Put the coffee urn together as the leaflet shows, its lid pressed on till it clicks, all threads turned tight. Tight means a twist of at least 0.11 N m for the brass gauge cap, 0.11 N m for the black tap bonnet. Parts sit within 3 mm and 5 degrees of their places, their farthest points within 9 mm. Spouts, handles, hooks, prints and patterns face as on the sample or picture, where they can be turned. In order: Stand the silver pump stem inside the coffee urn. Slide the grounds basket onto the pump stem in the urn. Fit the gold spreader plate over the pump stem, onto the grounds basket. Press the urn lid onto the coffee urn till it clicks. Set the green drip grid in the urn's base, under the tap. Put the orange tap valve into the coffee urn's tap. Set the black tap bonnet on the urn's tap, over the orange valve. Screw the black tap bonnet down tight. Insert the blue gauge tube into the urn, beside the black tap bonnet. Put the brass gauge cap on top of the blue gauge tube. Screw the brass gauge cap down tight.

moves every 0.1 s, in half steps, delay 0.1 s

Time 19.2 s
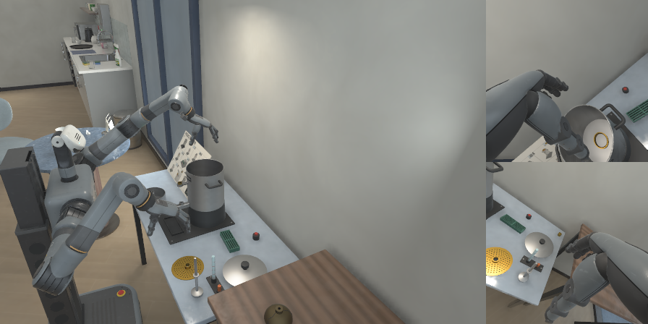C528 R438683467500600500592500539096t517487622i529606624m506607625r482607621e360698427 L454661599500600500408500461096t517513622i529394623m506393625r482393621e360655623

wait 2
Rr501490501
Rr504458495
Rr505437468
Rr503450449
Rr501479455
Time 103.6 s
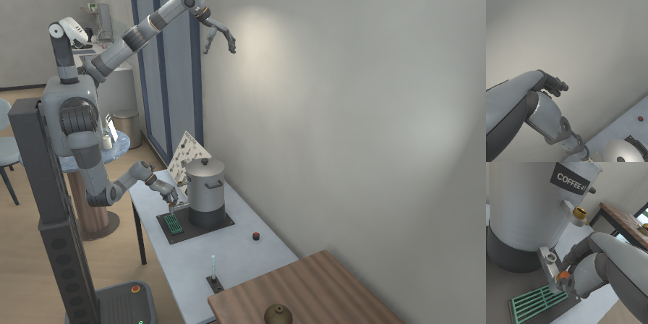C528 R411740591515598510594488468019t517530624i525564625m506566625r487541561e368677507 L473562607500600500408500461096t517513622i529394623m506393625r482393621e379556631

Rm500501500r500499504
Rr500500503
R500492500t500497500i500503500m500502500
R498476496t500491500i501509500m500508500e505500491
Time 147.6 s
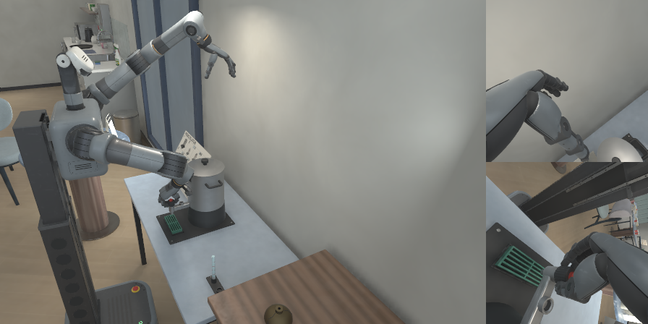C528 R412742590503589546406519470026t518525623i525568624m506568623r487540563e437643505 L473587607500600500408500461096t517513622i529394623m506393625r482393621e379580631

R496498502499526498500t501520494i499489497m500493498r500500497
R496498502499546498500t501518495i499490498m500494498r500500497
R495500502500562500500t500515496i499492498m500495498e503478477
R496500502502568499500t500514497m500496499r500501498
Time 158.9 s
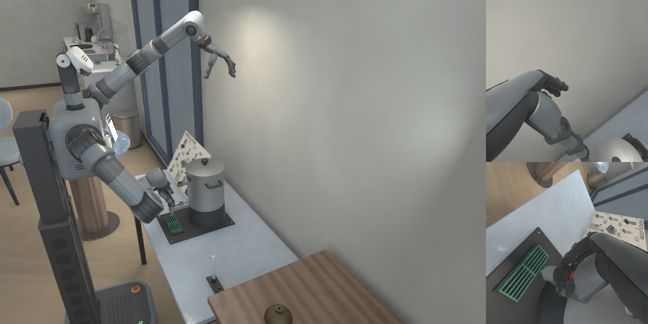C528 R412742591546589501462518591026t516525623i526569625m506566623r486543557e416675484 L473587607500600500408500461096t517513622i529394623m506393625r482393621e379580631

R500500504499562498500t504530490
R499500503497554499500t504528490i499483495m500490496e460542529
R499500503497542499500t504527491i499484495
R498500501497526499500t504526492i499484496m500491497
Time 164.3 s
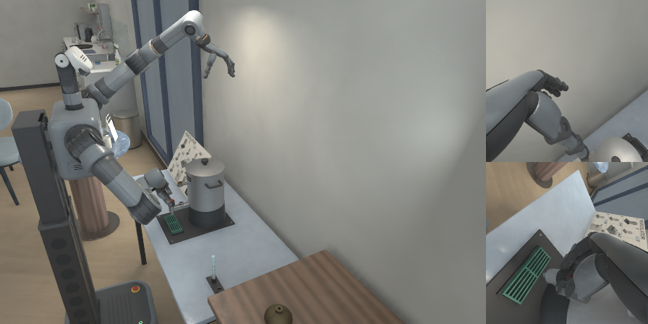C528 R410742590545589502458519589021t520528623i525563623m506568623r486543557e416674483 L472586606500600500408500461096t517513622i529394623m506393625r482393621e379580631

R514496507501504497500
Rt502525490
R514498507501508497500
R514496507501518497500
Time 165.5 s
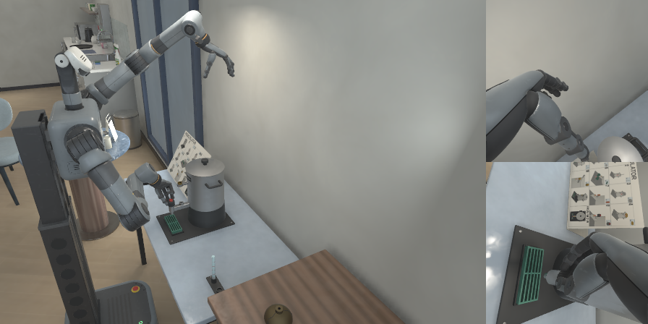C528 R408742591538589476518519597015t521533622i525560622m506568623r486543557e402689492 L471586607500600500408500461096t517513622i529394623m506393625r482393621e379580631

L509504496
R525500491t499518494i500495499m500487497
R525500491498504496500t499516495i500496499m500488497
Rt499510497i500498499m500493498
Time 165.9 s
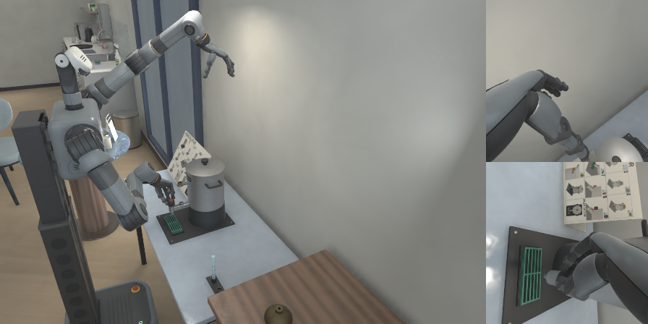C528 R408741592536589473525518595014t521533622i525559623m506568624r486543557e401691493 L471586607500600500408500461096t517513622i529394623m506393625r482393621e379580631

R525500491t500502499i500499499m500498499
R525500491t500500499i500501500m500500499
R523498492t499499500i500501500m500501500
Rt498499500i500501500m500501500 L506502499
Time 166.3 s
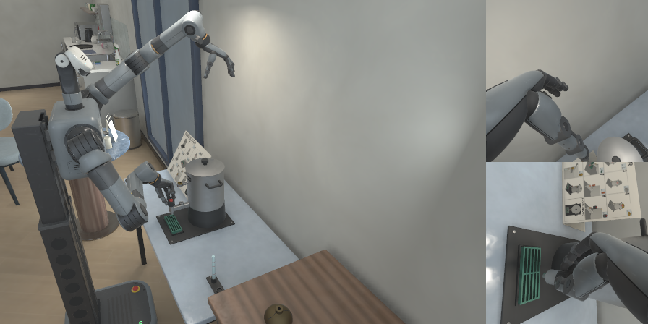C528 R409741592536589473525518595018t523531623i525561623m506569624r486543557e401691493 L472586607500600500408500461096t517513622i529394623m506393625r482393621e379580631

R516498493t497498500i500501500m500502500
Rt494490500i501508500m500507499r500499503 L504500498
Rt491484501i501514501m500511500r500498506
Rt490485501i501515501m500507501r500498507
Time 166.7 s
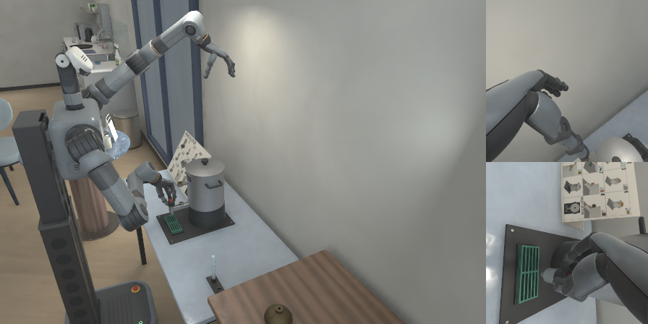C528 R410740591537589473526518595026t524527623i525566623m506573624r487542557e401691493 L472587607500600500408500461096t517513622i529394623m506393625r482393621e379580631

Rt495492501i501510501m500501501r500499505
Rt500499500i500502500r500500504 L498500501
Rt502502500i500498500m500498500
Rr500500502
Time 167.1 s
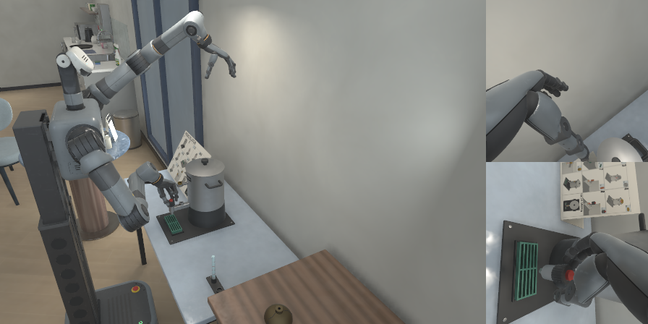C528 R412741590537589472527519595049t515514624i527580625m506578625r487540565e401690493 L473587606500600500408500461096t517513622i529394623m506393625r482393621e379580631

Rt501502500
R500502500t500501500i500499500
hold
hold
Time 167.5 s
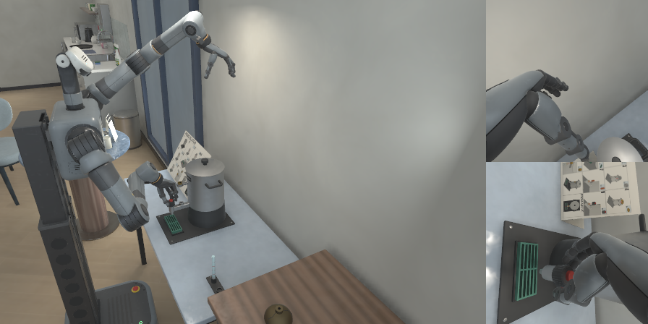C528 R412741591537589472527519595046t517516624i526578625m506578625r487540567e401690493 L473587607500600500408500461096t517513622i529394623m506393625r482393621e379580631

hold
R492482501
R486466502t500503500i500498500m500497500
R480454500500498500500t500505500i500495500m500495500
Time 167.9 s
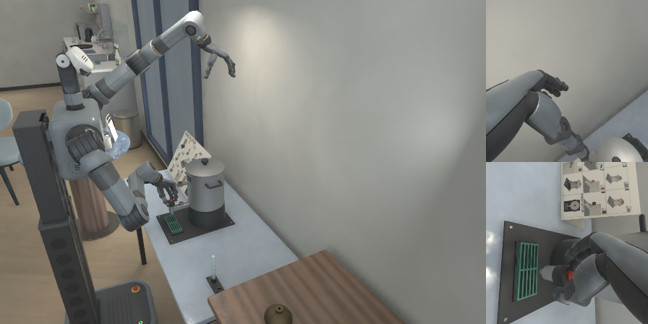C528 R411740591537589472527519595045t517516624i526577625m506578625r487540567e401690493 L473587607500600500408500461096t517513622i529394623m506393625r482393621e379580631

R482448495500494500500m500495500
R501450469503486501500t500504500i500495500m500495500
R522458440503478501500t500504500i500496500m500495500e528456420
R540468417503472501500t500504500i500496500
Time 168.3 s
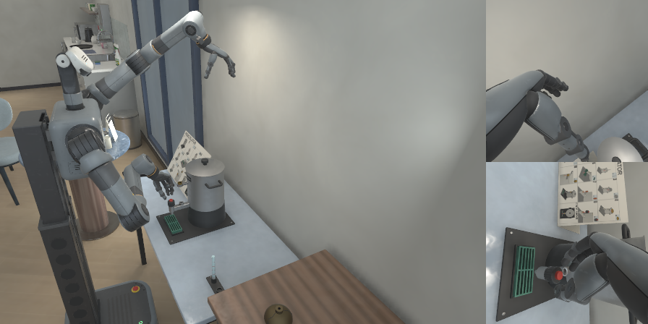C528 R408729589538589475522518596035t517521624i526572625m506572625r487540567e402689490 L472587607500600500408500461096t517513622i529394623m506393625r482393621e379580631

R552476409503466503500i500499500
R554484409503462503500t501510498i500495499m500495498r500500498
R552486414505462502500t500502500i500499500m500499500r500499500
R549490417505462502500t500499500m500501500r500500501
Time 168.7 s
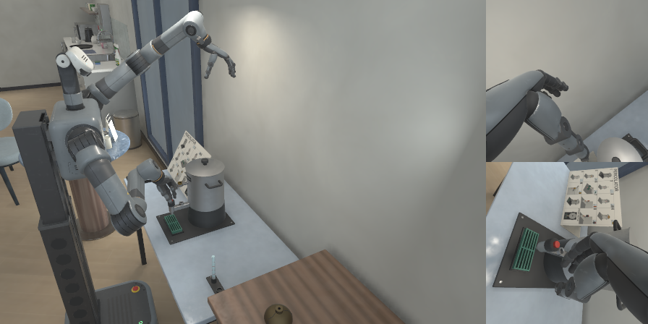C528 R418724571542590487497516599025t517526623i525568624m506567624r487540566e407671465 L473587606500600500408500461096t517513622i529394623m506393625r482393621e379580631

R549494419503462503500r500500501
R549496424502462504500
R550496425502464505500
R545496434504468505500e507388490
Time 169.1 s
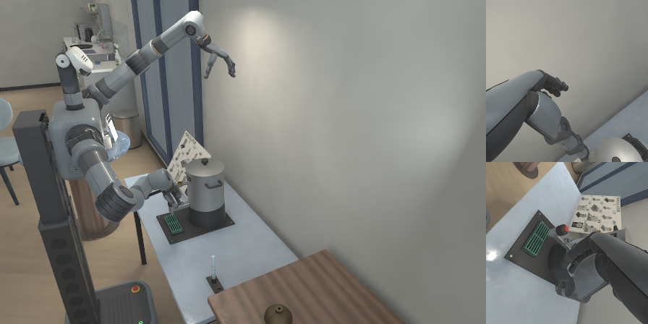C528 R428722554542591502469513594026t517526623i525568624m506568624r487540567e407642449 L472587607500600500408500461096t517513622i529394623m506393625r482393621e379580631

R539496445503474503500e507414501 Le499496503
R534498452501476502500
R532502453499476503500
R531500451500476504500
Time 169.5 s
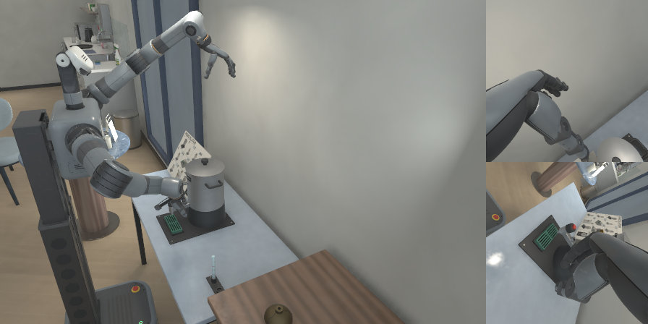C528 R437721542538592512449510586026t517525623i525568624m506568624r487540567e408623448 L473587607500600500408500461096t517513622i529394623m506393625r482393621e379580631

R531500451500474504500
R537500444502468504500
R543502435502464505500
R549502428501462506500
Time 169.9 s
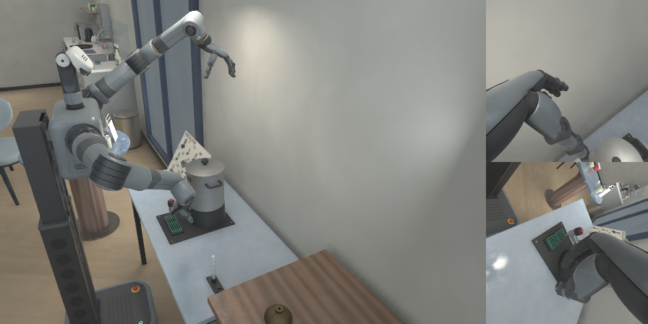C528 R444721531533592520433508574026t517525623i525568624m506568624r487540567e408619449 L473587607500600500408500461096t517513622i529394623m506393625r482393621e379580631

R552504425501460506500
R557506420501460506500
R559510417501460506500
R563514415498462505500
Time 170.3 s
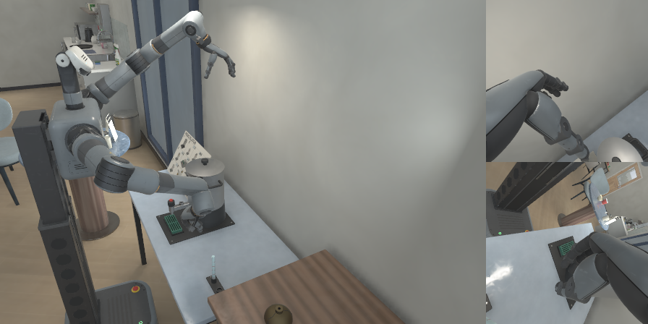C528 R455722515523593529415504552026t517525623i525568624m506568624r487540567e410622450 L473587607500600500408500461096t517513622i529394623m506393625r482393621e379580631

R563522415498464505500
R557530431497470503500e539544539
R546538451497476503500
R529540476496486502500
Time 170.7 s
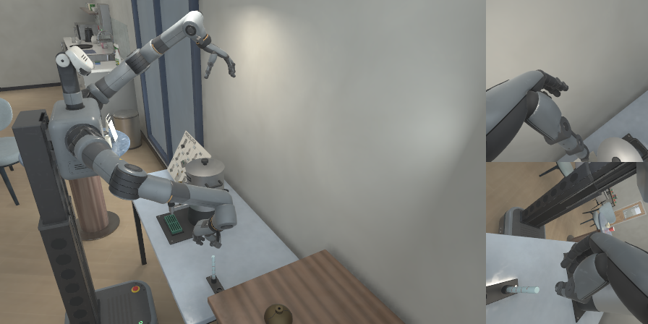C528 R468726498511593534404501529026t517525623i525568624m506568624r487540567e417632457 L473587607500600500408500461096t517513622i529394623m506393625r482393621e379580631

R510540498496494502500
R500526504
hold
R499502498499500498500
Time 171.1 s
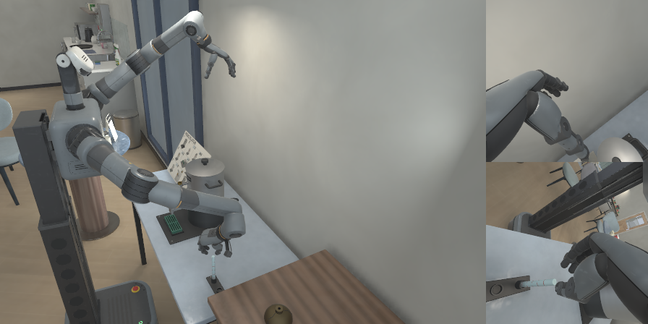C528 R471733496507594534403499522026t517525623i525568624m506568624r487540567e422639462 L473587607500600500408500461096t517513622i529394623m506393625r482393621e379580631

hold
hold
R501512506
R501528513t500502500i500499500m500499500
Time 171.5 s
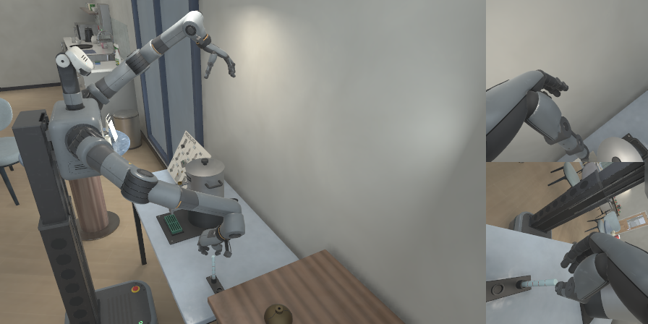C528 R471733496508594534403500522026t517525623i525568624m506568624r487540567e422639462 L473587607500600500408500461096t517513622i529394623m506393625r482393621e379580631

R502538514t500505500i500496500m500496500
R503540516m500496500
R502536514t500504500i500496500m500496500
R503530512t500503500i500496500m500496500
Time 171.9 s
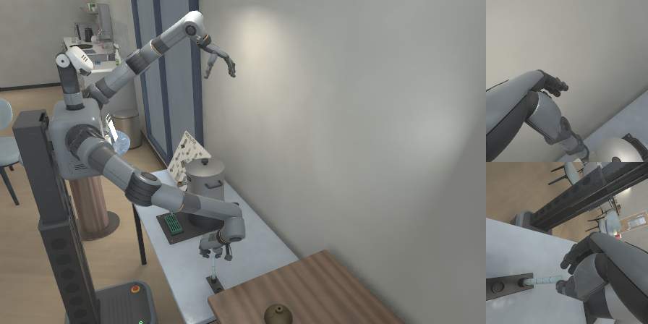C528 R472740498508594534403500522020t517529623i525565624m506565624r487540567e423644466 L473587607500600500408500461096t517513622i529394623m506393625r482393621e379580631

R501518506t500503500i500496500m500496500
Rt500503500i500495500m500495500
R500500500t500504500i500495500m500495500
Ri500495500m500495500
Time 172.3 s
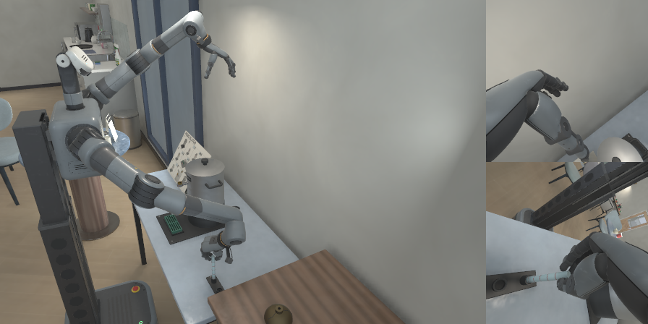C528 R472745500508594533403500522011t517533623i525560625m506560624r487540567e424647469 L473587607500600500408500461096t517513622i529394623m506393625r482393621e379580631

Rt500499500i500500499m500495500
Rt500501500i500498500m500499500
Rt500507498i500497499m500499499r500500499
Rt500507498m500500499r500500497
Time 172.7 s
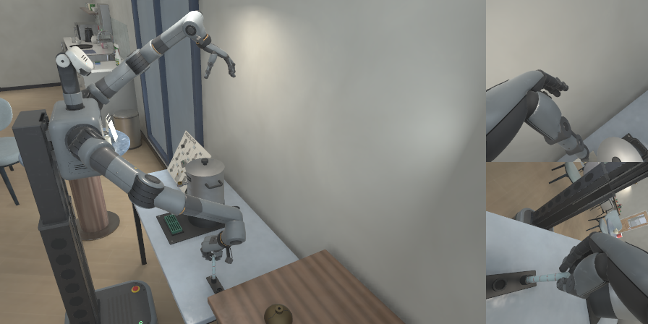C528 R472745500508594533403500522009t517532624i525558625m506556625r487540567e424647469 L473587607500600500408500461096t517513622i529394623m506393625r482393621e379580631

Ri500496499m500499499
R500500500t501505499m500498499r500500497
hold
Rr500501498
hold
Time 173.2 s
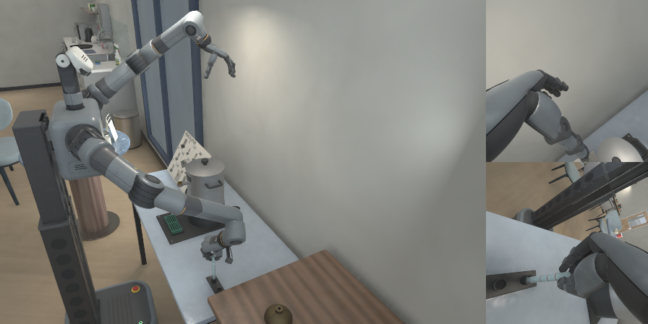C528 R472745500508594533403500522007t517533624i524558625m506556624r487540562e424647469 L473587607500600500408500461096t517513622i529394623m506393625r482393621e379580631

hold
R500482500
R500464500e500470485
R500446500
R497436503r500500499
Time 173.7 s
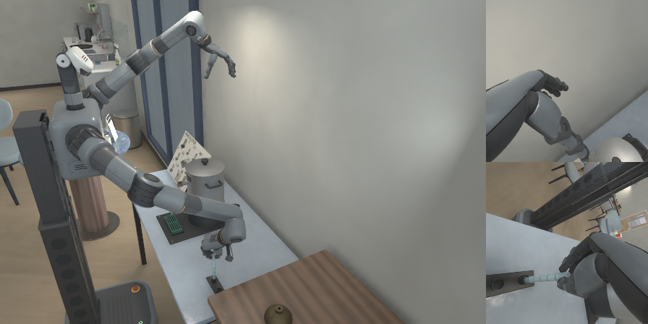C528 R473741500508594533403500522008t517533624i524558625m506556624r487541562e424644467 L473587607500600500408500461096t517513622i529394623m506393625r482393621e379580631

R492420512t501506499
R486408524500502500500
R477408537
R469412549501502502500t501506498i500495498r500500499e483446477
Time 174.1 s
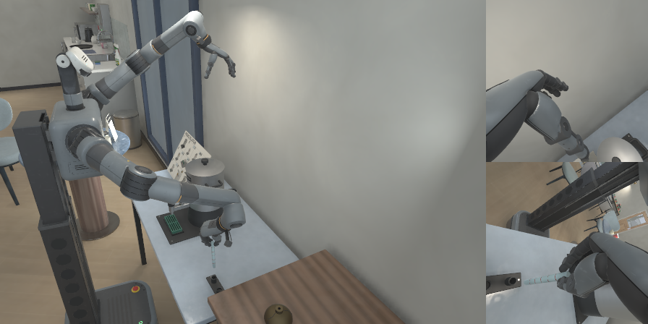C528 R471725502509594533403501523007t517534624i524558625m506556624r487541561e421634460 L473587607500600500408500461096t517513622i529394623m506393625r482393621e379580631

R462420558501502502500
R459426566
R457434571501502502500
R456438574
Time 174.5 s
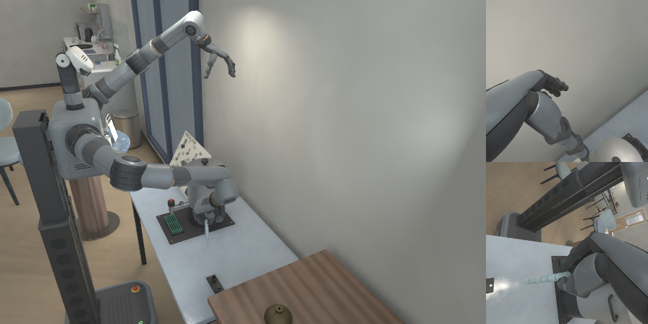C528 R464707514509594533403501524007t517534624i524557625m506556624r487541560e417623456 L473587607500600500408500461096t517513622i529394623m506393625r482393621e379580631

R453444576501502502500
R453446577501504502500
R452450580e502480505
R451452583500502500500
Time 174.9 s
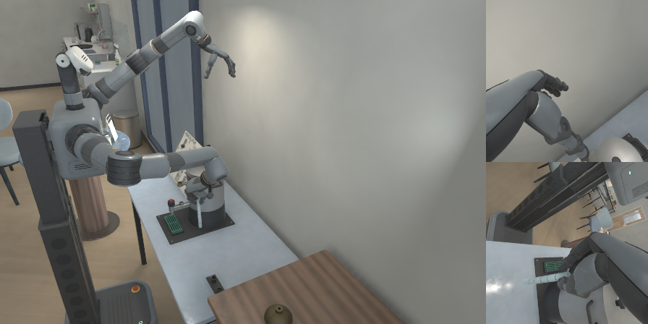C528 R454695531509594533404500527007t517534624i524557625m506556624r487541560e415619455 L473587607500600500408500461096t517513622i529394623m506393625r482393621e379580631

R451454583500502500500
R449458584
R450460585503504501500
R450462585
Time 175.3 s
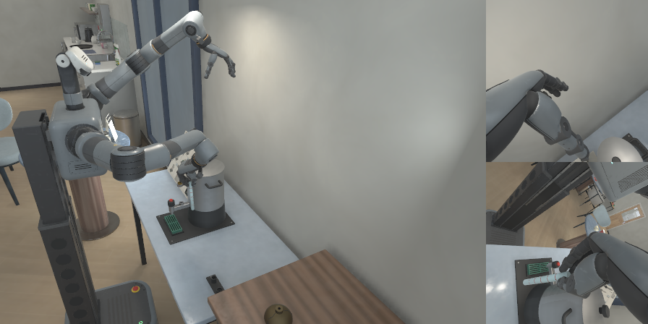C528 R444685549510594532404501528007t517534624i524557625m506556624r487541560e418617458 L473587607500600500408500461096t517513622i529394623m506393625r482393621e379580631

R450464585e532502538
R451468587500502500500e535500546
R452470589500504500500e535498550
R453472591
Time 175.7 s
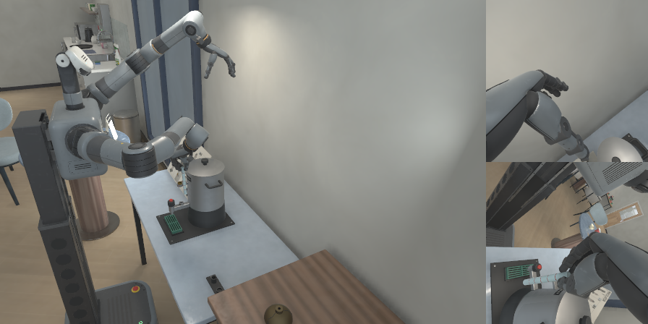C528 R433677567511594532405500530007t517534624i524557625m506556624r487541560e425617466 L473587607500600500408500461096t517513622i529394623m506393625r482393621e379580631

R454478593
R457486591502502499500
R469500577e528506562
R485514559e521506556
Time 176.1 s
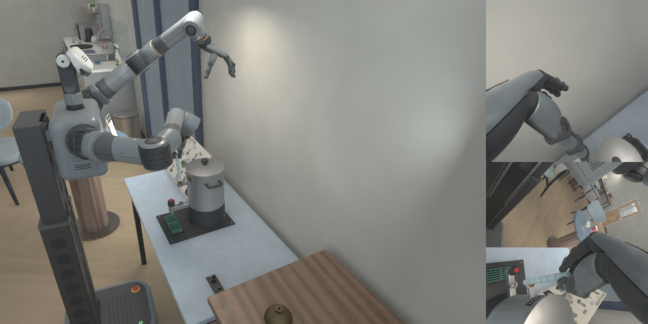C528 R424673587511594532405501532007t517534624i524557625m506556624r487541560e433619480 L473587607500600500408500461096t517513622i529394623m506393625r482393621e379580631

R501526537
R510528517
R508518503
hold
